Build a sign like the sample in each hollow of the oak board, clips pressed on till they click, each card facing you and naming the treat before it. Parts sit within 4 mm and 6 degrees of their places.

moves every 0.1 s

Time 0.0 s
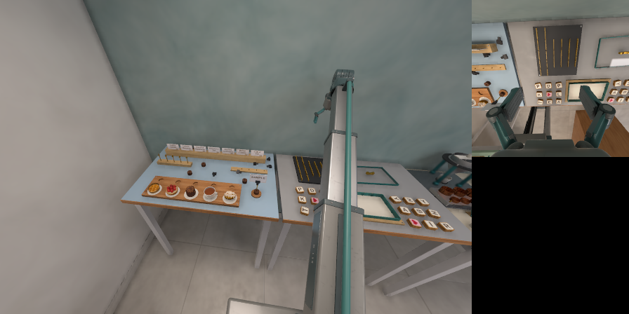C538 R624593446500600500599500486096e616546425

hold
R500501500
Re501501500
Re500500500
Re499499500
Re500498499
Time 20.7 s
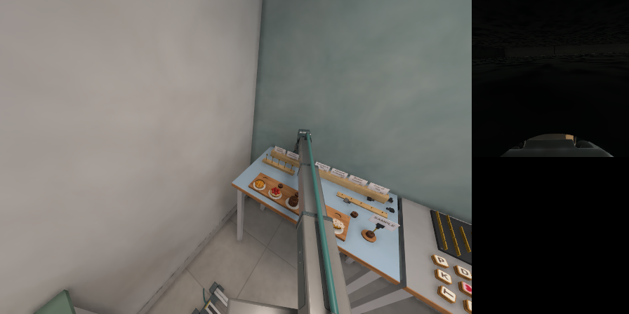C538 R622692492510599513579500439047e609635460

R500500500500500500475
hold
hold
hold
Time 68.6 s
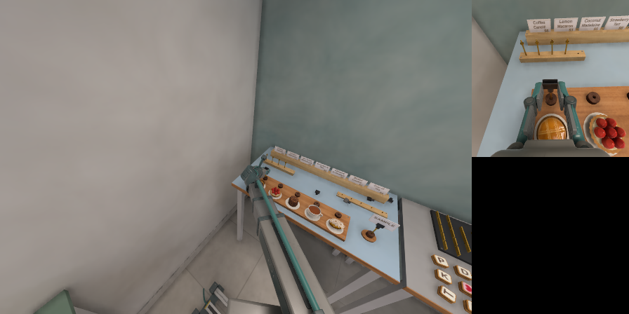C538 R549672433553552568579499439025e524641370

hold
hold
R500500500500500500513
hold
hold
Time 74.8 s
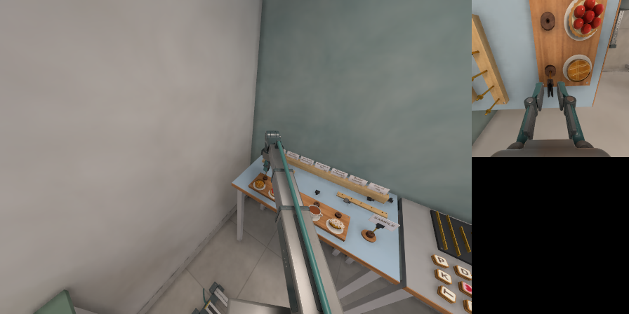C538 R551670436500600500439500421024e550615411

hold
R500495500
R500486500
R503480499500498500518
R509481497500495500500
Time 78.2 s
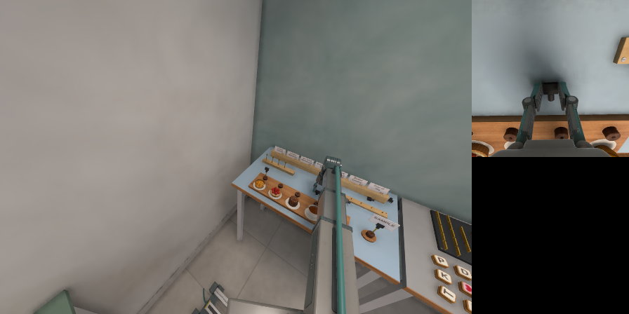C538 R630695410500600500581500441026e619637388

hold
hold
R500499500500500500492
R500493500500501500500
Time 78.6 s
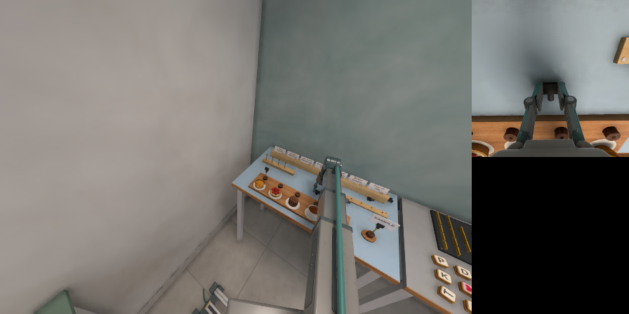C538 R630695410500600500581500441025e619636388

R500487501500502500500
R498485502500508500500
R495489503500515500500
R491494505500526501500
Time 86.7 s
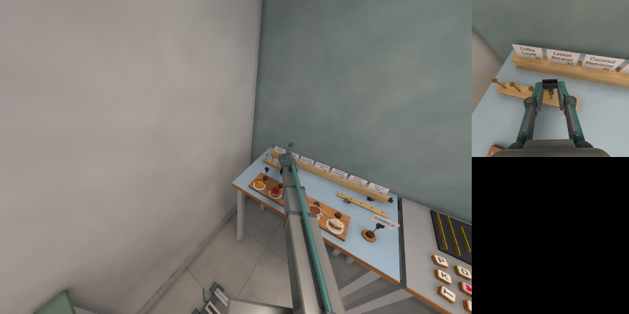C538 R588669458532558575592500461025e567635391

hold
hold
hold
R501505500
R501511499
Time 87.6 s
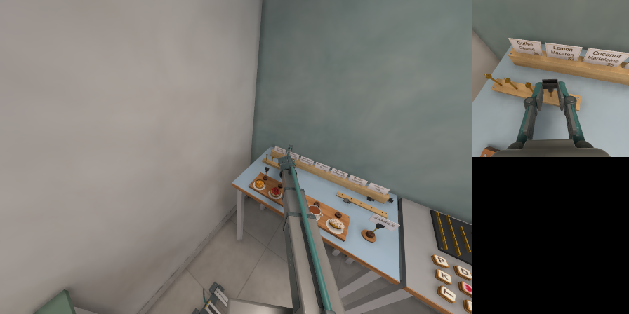C538 R588674458531557576592501461025e567639390

R500512501
R501511501
R501512502499500500500
hold
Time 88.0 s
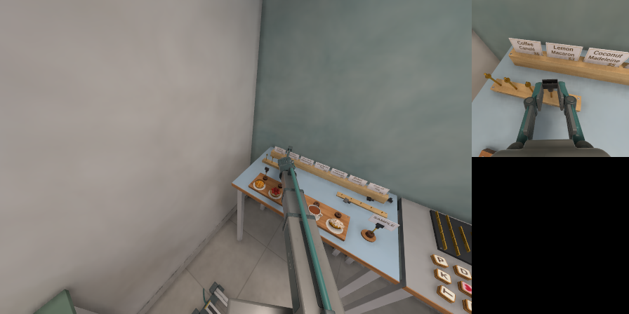C539 R586675458532555577592501461025e565641390

hold
hold
R501512502
R501514502
hold
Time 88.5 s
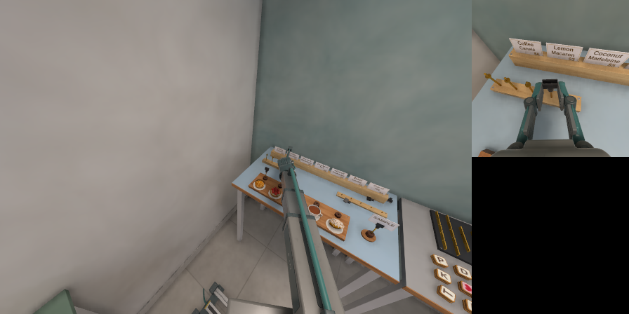C538 R588675459532555577592500462025e567642391

hold
hold
hold
hold
R501505500
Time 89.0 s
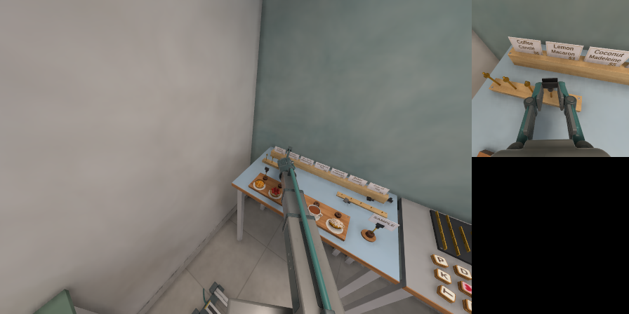C538 R588676459532555577592500462025e567642391

R500501499497500501515
hold
R500500499
R500498500
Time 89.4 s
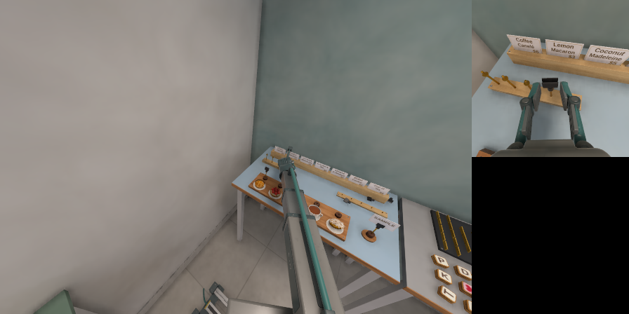C538 R588676458531557576592500462040e567641390

hold
hold
R500500500499500501500
R500499501495500502500
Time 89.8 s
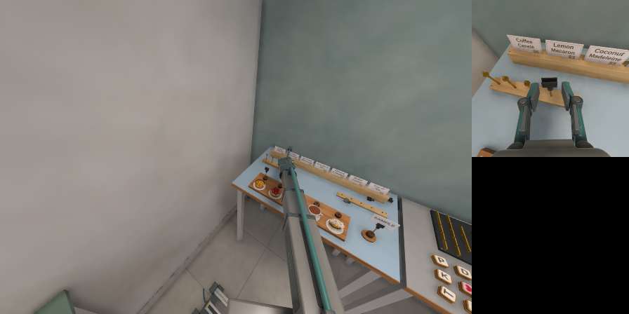C538 R588676458531557576592500462040e567641390

R501498502488500505500
R502497504478500509500
R502495505469500513500
R502494506461500517500
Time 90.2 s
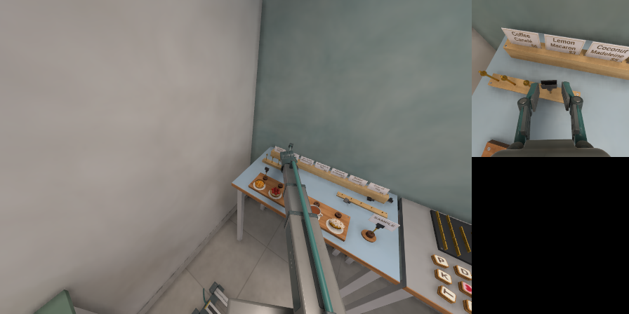C538 R588675459527572564592500461040e570633398

R501492506456500519500
R501490506455500520500
R500489505457499519500
R501491504464499515500
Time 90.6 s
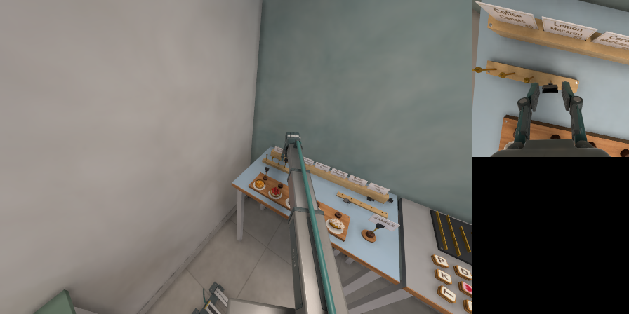C538 R589673461510596524592500461040e579619423

R501492503473500511500
R501496502483500507500
hold
hold
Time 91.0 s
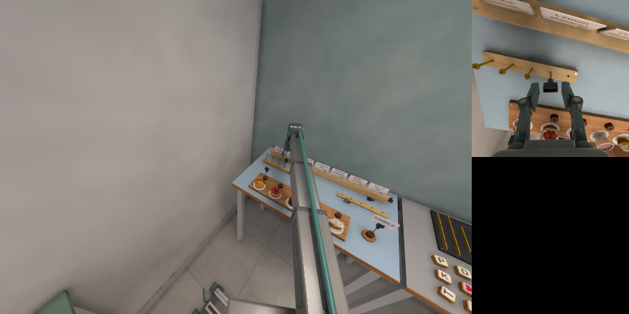C538 R589671462500600501592500461040e584615437

hold
hold
R500504500
R500506500
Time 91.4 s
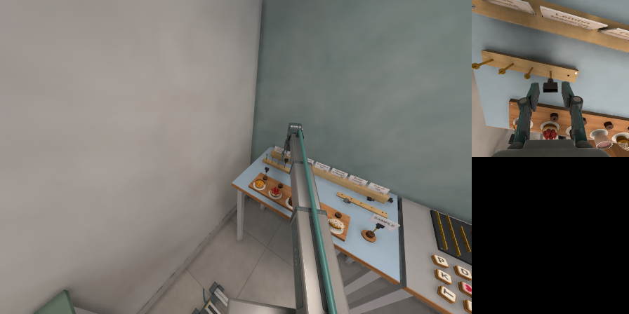C538 R589671462500600500592500462040e585616437

R500506500
R500504500
hold
R500501500500500500460
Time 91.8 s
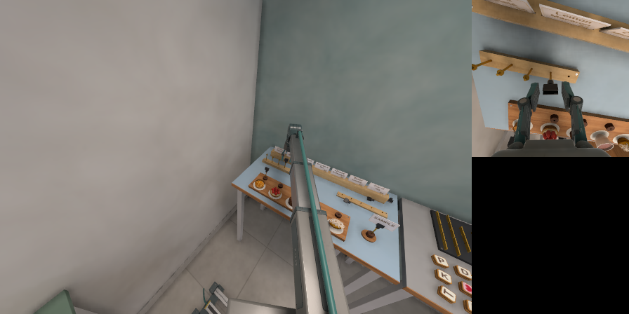C538 R589672462500600500592500461040e585617437

hold
hold
hold
hold
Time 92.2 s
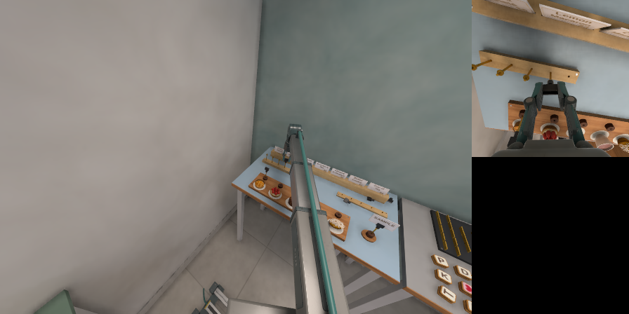C538 R589673462500600500592500461025e585617437

hold
hold
hold
R500491500
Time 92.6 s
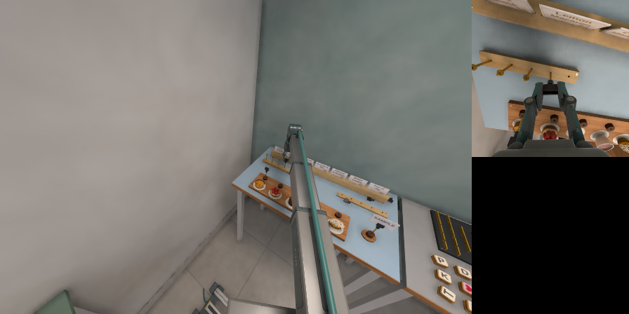C538 R589673462500600500592500461025e585617437

R501483499
R503477495
R506478488500501500500
R514484474500502500500
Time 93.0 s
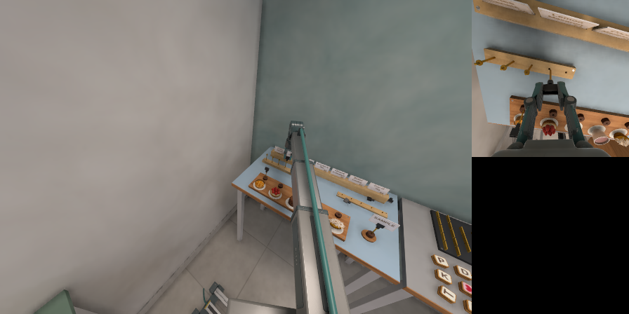C538 R590666460500600500592500461025e585612436

R521490459500504500500
R529496444500505500500
R535498434500505500500
R537498428500505500500
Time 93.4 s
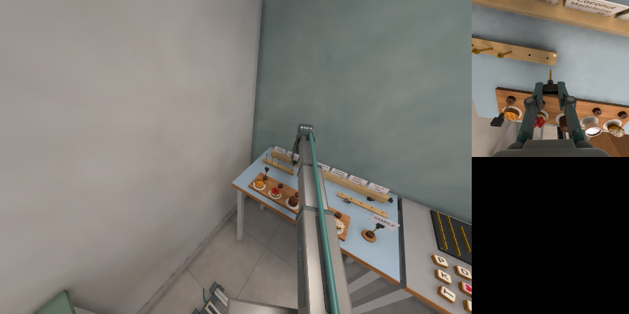C538 R599665443500600500590501457025e592610422

R539498426500506499500
R539498425500506499500
R539498425500506499500
R539498425500506500500
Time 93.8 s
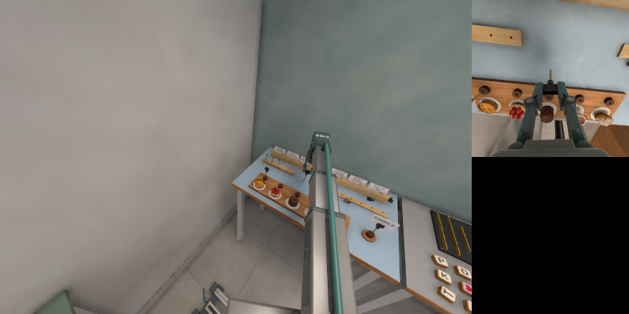C538 R611664420500600501587500451025e602610399

R539498425499506500500
R539498425499506500500
R539498425499506500500
R539499425500506500500
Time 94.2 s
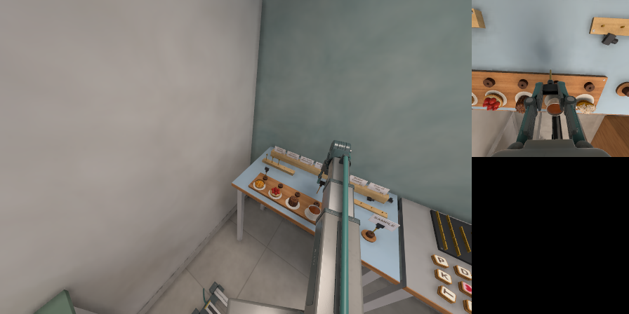C538 R624663397500600500584501446025e612610377

R538499426500506500500
R536499429500506499500
R533498435499505499500
R527498448499504499500
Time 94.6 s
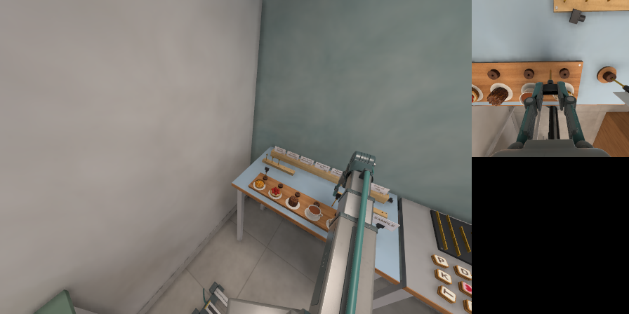C538 R635663376500600501580500441025e620610357

R520499462499503500500
R512499477
hold
R502500496
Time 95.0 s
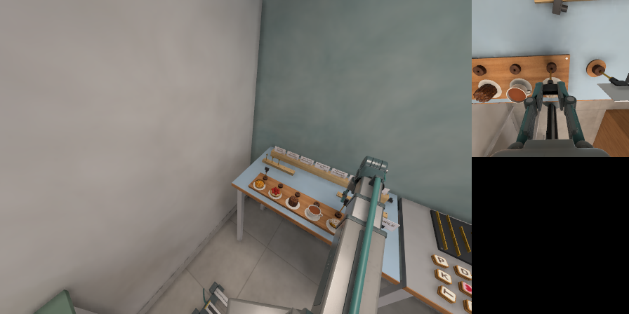C538 R639663368500600500579500439025e624609348

hold
hold
hold
R501506499501500500500
R502511499
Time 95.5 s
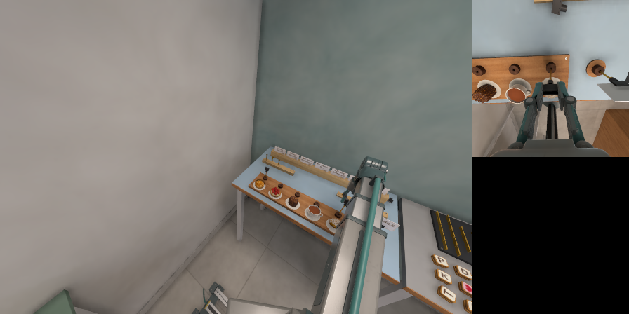C538 R639663368500600500579500439025e624610348

R502516499
R501516500
R500515500
R500514500
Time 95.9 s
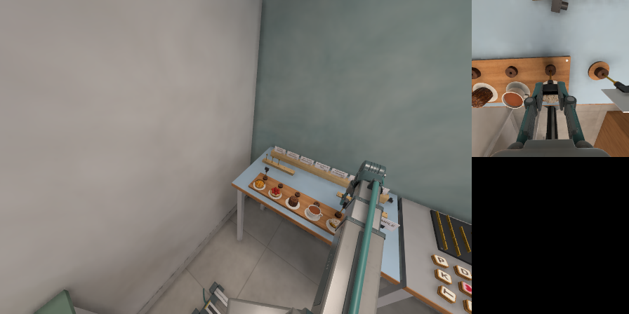C538 R640668368500600501579501439025e625614347

R500510500
hold
hold
hold
R500500500500500500513
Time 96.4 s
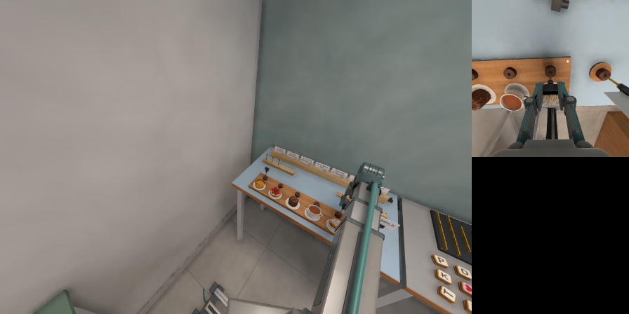C538 R640670368500600501579501439025e625616347

hold
hold
hold
R500499500
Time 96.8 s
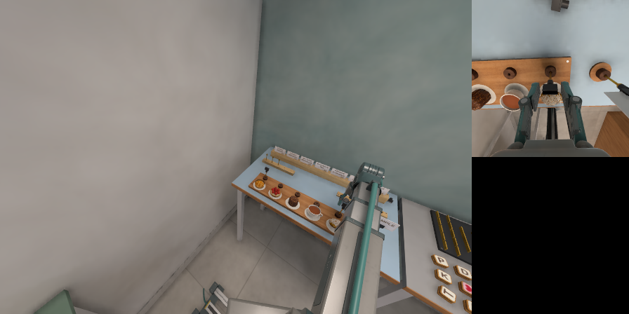C538 R640670368500600501579501439038e625616347

R500491500
R501482500500500500512
R507478502500497500500
R517479504501494500500
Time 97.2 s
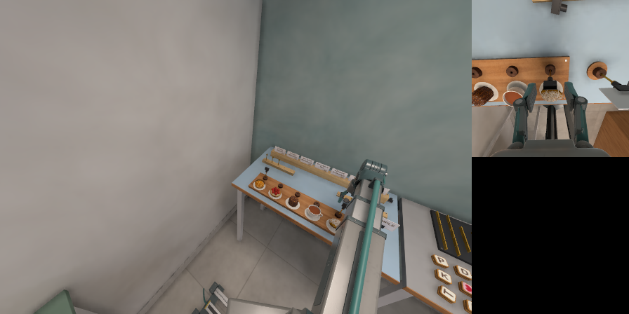C538 R640665368500600501580501440050e625612347

R534487509501487499500
R552493514502480499500
R568497519503473498500
R579500522504469498500
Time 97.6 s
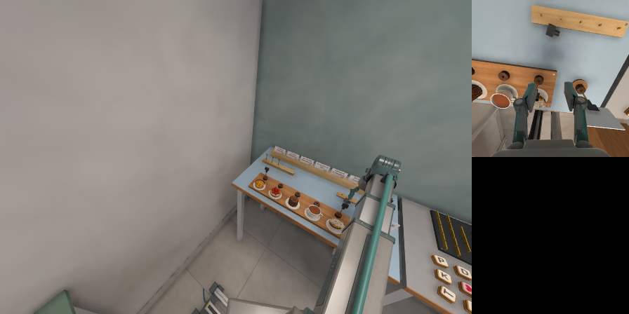C538 R656663372500600503591501458050e637609351

R584500523504467498500
R587500524504466498500
R587500524504465499500
R587501524505465499500
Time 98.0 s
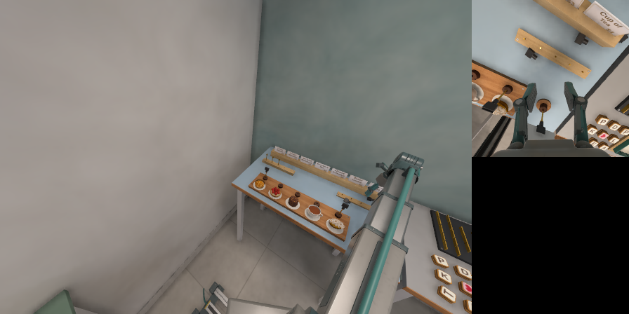C538 R682663380499600508600501493050e662609357

R587501524505465499500
R587501523505465500500
R587502523505465500500
R585507523505466501500
